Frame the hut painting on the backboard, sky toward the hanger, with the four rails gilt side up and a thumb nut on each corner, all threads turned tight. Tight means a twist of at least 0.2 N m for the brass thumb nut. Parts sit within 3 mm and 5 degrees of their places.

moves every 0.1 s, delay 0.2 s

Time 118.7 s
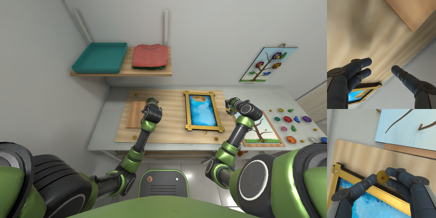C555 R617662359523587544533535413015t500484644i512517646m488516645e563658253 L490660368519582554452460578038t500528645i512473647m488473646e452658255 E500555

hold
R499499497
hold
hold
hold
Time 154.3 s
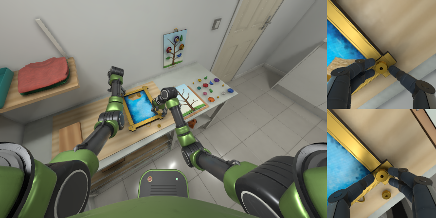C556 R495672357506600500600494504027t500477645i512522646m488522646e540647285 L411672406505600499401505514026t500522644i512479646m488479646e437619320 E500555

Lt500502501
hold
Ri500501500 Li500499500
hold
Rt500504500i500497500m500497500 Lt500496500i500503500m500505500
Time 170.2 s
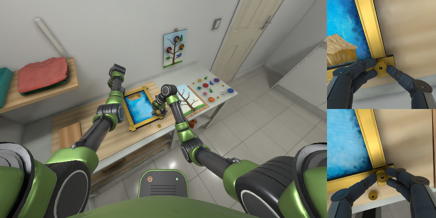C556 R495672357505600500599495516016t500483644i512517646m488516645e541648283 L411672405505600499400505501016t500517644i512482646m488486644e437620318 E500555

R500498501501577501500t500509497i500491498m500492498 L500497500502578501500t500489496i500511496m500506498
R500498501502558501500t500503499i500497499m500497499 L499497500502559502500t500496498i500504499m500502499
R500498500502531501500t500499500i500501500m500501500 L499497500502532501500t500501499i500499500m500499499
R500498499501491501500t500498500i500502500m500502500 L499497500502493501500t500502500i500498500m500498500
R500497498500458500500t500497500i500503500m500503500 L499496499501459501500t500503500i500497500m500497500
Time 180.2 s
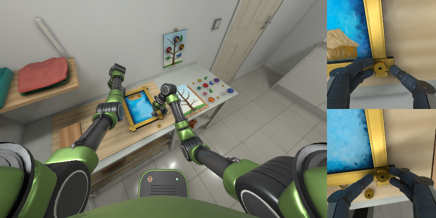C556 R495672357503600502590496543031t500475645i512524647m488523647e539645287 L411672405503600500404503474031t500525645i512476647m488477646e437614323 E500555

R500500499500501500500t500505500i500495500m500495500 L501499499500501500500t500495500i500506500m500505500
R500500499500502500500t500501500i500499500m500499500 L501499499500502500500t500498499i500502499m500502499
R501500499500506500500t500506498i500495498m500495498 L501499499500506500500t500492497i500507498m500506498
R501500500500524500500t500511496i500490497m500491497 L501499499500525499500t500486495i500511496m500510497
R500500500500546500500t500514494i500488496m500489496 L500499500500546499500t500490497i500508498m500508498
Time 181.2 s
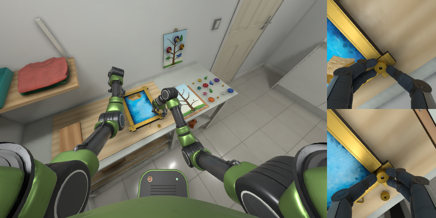C556 R495672357505600497594495466016t500483644i512516646m488516646e541650280 L411672405504600497414505551017t500517644i512483646m488484646e436627313 E500555

R499498500502531501500t500499500i500501500m500501500 L499498500502531501500t500501500i500499500m500499500
R500497499501492500500t500498500i500502500m500502500 L499498499501492501500t500502500i500498500m500498500
R500497498500458500500t500497500i500503500m500503500 L499497498500458500500t500503500i500497500m500497500
R501497498500434500500t500497500i500503500m500503500 L500497498500434500500t500504500i500497500m500497500
R501498498500423501500t500502501i500497500m500498501 L501497498500423500500t500498501i500503500m500499500
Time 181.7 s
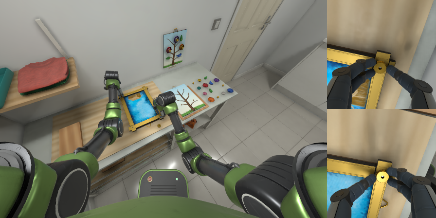C555 R495672357504600497578495437022t500480644i512519646m488519646e541651277 L411672406503600497435504576022t500519644i512480646m488480646e435630310 E500555

R501500498500419501500t500506499i500494499m500495499 L501498498500419501500t500494499i500506499m500506499
R501500499500422502500t500515495i500487496m500488496 L500499498500422502500t500485495i500513496m500513496
R500500498500443502500t500520491i500485494m500485494 L500499497500443503500t500500501i500499500m500501500
R500500499500472502500t500516493i500488495m500489496 L501499498500472502500t500494498i500505498m500502499
R500500500500510501500t500515494i500487495m500488496 L501499499500510501500t500486494i500512496m500508497
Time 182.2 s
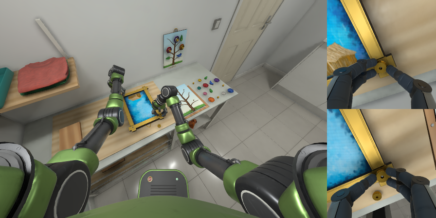C556 R495672357504600501595495531016t500483644i512516646m488516645e540646286 L411672405505600500401505487018t500518645i512483646m488483645e437617321 E500555

R500501501500542500500t500512496i500487496m500489497 L501500500500542500500
R500502501500564499500t500506499i500490497m500492498 L500499501500564500500t500491497i500508498m500505499
R500503501500576500500t500505499i500492498 L501499501500575500500t500490496i500509497m500506498
R500504501500581500500t500504499i500493498m500493498 L501499501501580501500t500489496i500510497m500507498
R500504501501579501500t500503499i500494498m500494498 L501499501501578501500t500491497i500508498m500506499
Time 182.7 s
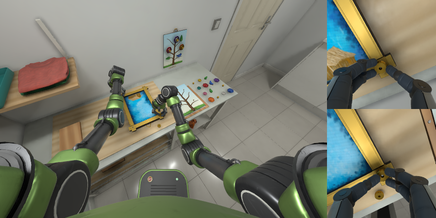C555 R495671357505600499599495488008t500489642i512514645m488514645e541648282 L411672406505600498405505531016t500517644i512483646m488483645e437624316 E500555

R500504501501560501500t500499501i500498499m500498499 L500499501502559501500t500497499i500502499m500502499
R500503500501533501500t500492502i500504500m500505500 L500499500502532501500t500501500i500499500m500499500
R500503499501493501500t500487503i500509501m500509501 L500498499502492501500t500502500i500498500m500497500
R500501499501459500500t500485504i500510501m500509501 L500497499501458500500t500503500i500497500m500496500
R501501498500435500500t500485504 L500497499500435500500t500503500i500496500m500496500
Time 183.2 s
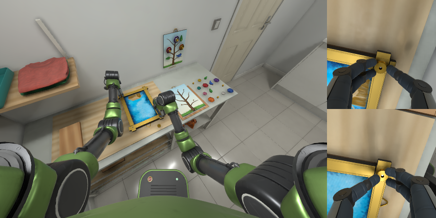C555 R495672358503600497574496433020t500482643i512520646m488520646e541651277 L411672406502600497440504580021t500519645i512482646m488481646e435631309 E500555

R501498499501424501500t500493502i500503501 L500497499500424500500i500497500m500498500
R501499498500419501500t500499500 L501498498500419501500t500503500i500497500m500498500
R501500498500422502500 L500499497500422502500
R500500499500442502500t500502500 L500499497500442503500t500502501m500498501
R500500499500466502500 L499499498500466503500t500502501m500498501
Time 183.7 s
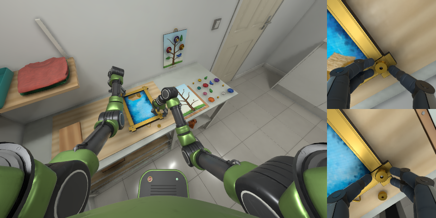C556 R495672357505600500599495515034t500473646i512525647m488524646e540647284 L411672405506600499400506503028t500523645i512477646m488478646e437620319 E500555

Rt500501500
Li500499500
hold
hold
Rt500505500i500495500m500497501 Lt500496500i500503500m500504500
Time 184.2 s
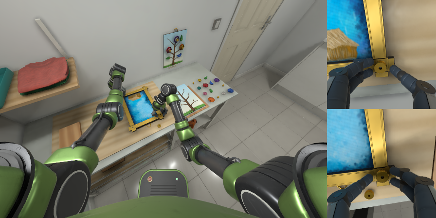C556 R495672357503600502590496543032t500475646i512524647m488524646e539645288 L411672405503600501404503474031t500525646i512476646m488477647e437614323 E500555

R500499499500501500500i500494500m500496501 L501499498500501499500t500495500i500504500m500505500
R500499499500502500500t500505500i500494500m500495500 L501499498500502499500t500495500i500504500m500505500
R500499499500506500500t500502500i500498500m500497500 L501499498500506500500t500496500i500504500m500504500
R501499499500525500500t500506498i500495498m500495498 L501499499500525500500t500497500i500504500m500503500
R500499500500546500500t500511496i500491497m500491497 L501499500500546500500t500495498m500504499
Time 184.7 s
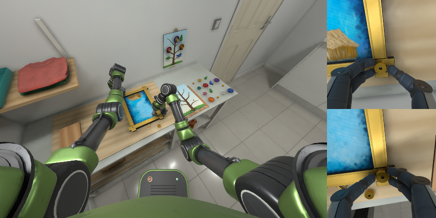C556 R495672357504600501592496540022t500480646i512519647m488519647e539645287 L411672405504600500403504477020t500519646i512481646m488482647e437614323 E500555

R500499500500565500500 L500499500500565500500t500491496i500505498m500506497
R500499501501575500500m500494498 L500499500501575500500t500490496i500505498m500506498
R500499501501580500500m500494498 L500498500501579500500t500490497i500506498m500506498
R500499501501577501500t500507498i500494499m500495499 L500498500502577501500t500493498i500505499m500505499
R500498501502558501500t500502499i500498499m500498499 L500497500502558501500t500498499i500502499m500502499
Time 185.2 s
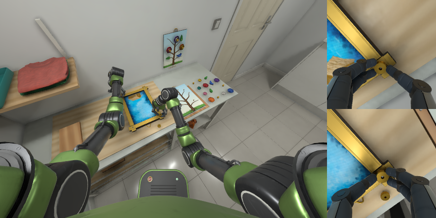C556 R495672357505600497594495465017t500483645i512517646m488517646e541650279 L411673405504600497414505551017t500517645i512482646m488483646e436627313 E500555

R500498500502531501500t500499500i500501500m500501500 L500497500502531501500t500501500i500499500m500499500
R500498499501492500500t500497500i500502500m500502500 L500497500501492500500t500503500i500498500m500498500
R500497498500458500500t500496500i500503500m500503500 L500496499501458500500t500504500i500497500m500497500
R500497498500434500500t500496500i500504500m500504500 L500497498500435500500t500504500i500496500m500497500
R501498498500423501500m500503500 L501498498500423501500i500497500
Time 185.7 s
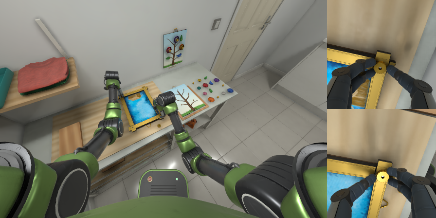C555 R495672357504600497578495437022t500480645i512520647m488520646e541651277 L411672405503600496435504576022t500520645i512480646m488481646e435630310 E500555

R501500498500419501500t500497500i500503500 L501499498500419501500t500502500m500497500
R501500498500422502500m500501500 L500499498500422502500t500502500i500499500
R500500499500442502500t500498501m500501500 L500499498500442502500m500498500
R500499499500465502500 L499498498500466502500i500499500
Lt500501500
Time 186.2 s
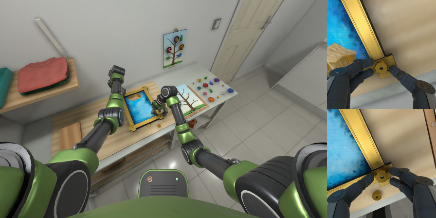C556 R495672357505600501595495531030t500476645i512523647m488523646e540646286 L411672405505600500401505487030t500524645i512477646m488477646e437617321 E500555

L500498498500495501500
L501498498
R501500499
hold
hold
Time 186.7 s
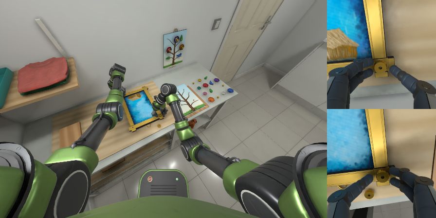C556 R495672357503600502590496544031t500475646i512523647m488524646e539645288 L411672405503600501404503474031t500525645i512476646m488477646e437614323 E500555

hold
R501491498500501500500 L500490497501500500500
R500484497500503500500t500498500i500503500m500503500 L499483494503501501500
R499482491500509501500 L496481486507504502500
R498487485500516501500t500498500i500502500m500502500 L492485475512508504500
R498493479500522501500 L489489466515510506500
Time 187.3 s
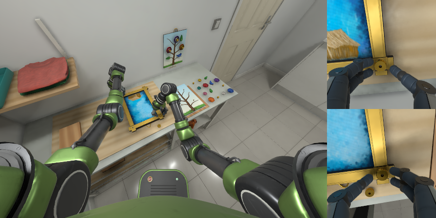C556 R495669356503600501591496541034t500474646i512525647m488525646e539645288 L410669404503600503403503475031t500525645i512476646m488477646e437618320 E500555

R497496475500526501500 L487491460517512508500
R496498468500535502500 L483491448518515510500
R495499462500542502500 L478491436518519513500
R495499463500540503500 L473489425516522516500
R496499469500533502500 L472488419514522519500
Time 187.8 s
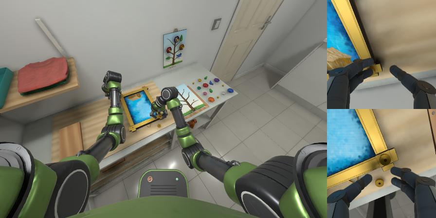C556 R494667346502600500600498504036t500473646i512526647m488526646e542651277 L404665389495597525400497492031t500525645i512476646m488477646e438642296 E500555

R497499481500521502500 L471488419513521522500
L473490423513519524500
L478491436512515522500
L484493451509511518500
R501499499 L491495470
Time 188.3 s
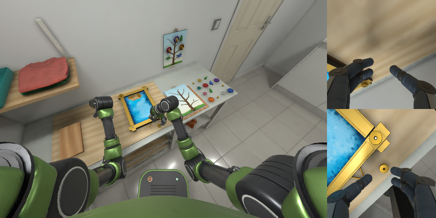C555 R492667339500600500597500474036t500473646i512526647m488526646e544654268 L393662361480587545406470516031t500525645i512476646m488477646e442657258 E500555

hold
hold
hold
hold
hold
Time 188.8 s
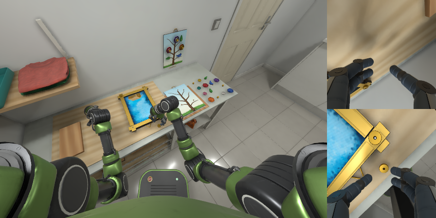C555 R492667339500600500597500474036t500473646i512526647m488526646e544654268 L390660353474582550410460519031t500525645i512476646m488477646e445658248 E500555

hold
hold
L500500500
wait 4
R503516497500499500500
R504530496
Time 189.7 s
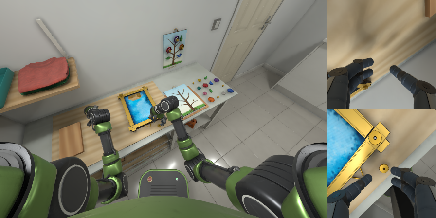C555 R492667339500600500597500474036t500473646i512526647m488526646e544654268 L390661354474582550410460519031t500525645i512476646m488477646e445658248 E500555

R504536496
R503530497
R502520498
R501513499
hold
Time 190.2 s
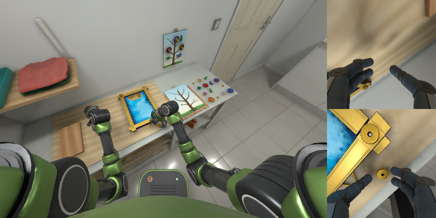C555 R493678338500600499597500475036t500473646i512526647m488526646e547656264 L390661354474582550410460519031t500525645i512476646m488477646e445658248 E500555

hold
R501502499
Rt500504500i500495500m500496500
Rt500511500i500488500m500488500
Rt500504499i500497499m500498499
Rt500513495i500490497m500491497
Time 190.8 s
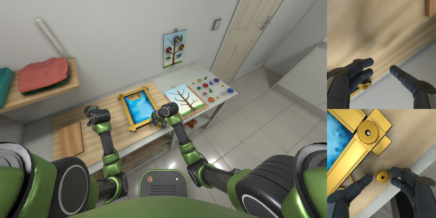C555 R493679339500600500597500475029t500477646i512523647m488522647e547656263 L390661354474582550410460519031t500525645i512476646m488477646e445658248 E500555

Rt500521491i500484494m500485494
Rt500522490i500482494m500482494
Rt500518493
hold
hold
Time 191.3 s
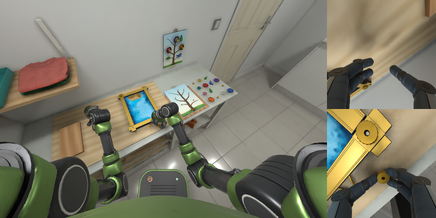C555 R493679339500600500597500475015t500485643i512517645m488517645e547656263 L390661354474582550410460519031t500525645i512476646m488477646e445658248 E500555

R500493499t500518492
R500484499
R501471500
R503462503502501501500
R513463515509504505500
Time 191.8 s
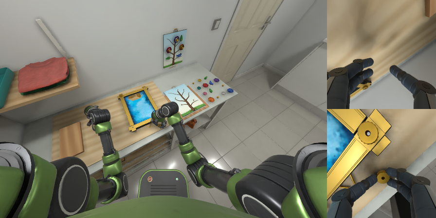C555 R493676338500600500597500475015t500485643i512517646m488517645e546656264 L390661354474582550410460519031t500525645i512476646m488477646e445658248 E500555

R525470529516507509500
R536477542524510513500
R542482550529512515500
R544485553531512514500
R543486551531512513500
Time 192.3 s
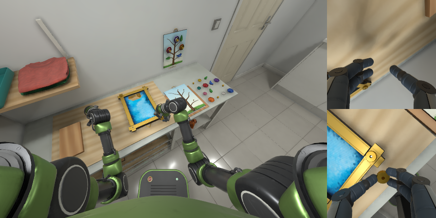C555 R502665350489597521593517468015t500485643i512517646m488517645e550656262 L390661354474582550410460519031t500525645i512476646m488477646e445658248 E500555

R536489542526510509500
R527492531520508506500
R516495519513505503500
hold
R503498503503501501500
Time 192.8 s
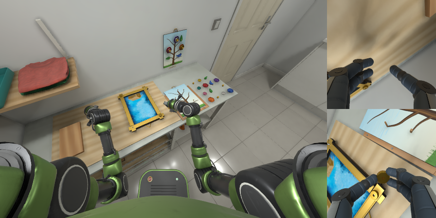C555 R514661367482584552586539466015t500485643i512517646m488517645e554658255 L390661354474582550410460519031t500525645i512476646m488477646e445658248 E500555

R501499500
hold
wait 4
R499500499
hold
hold
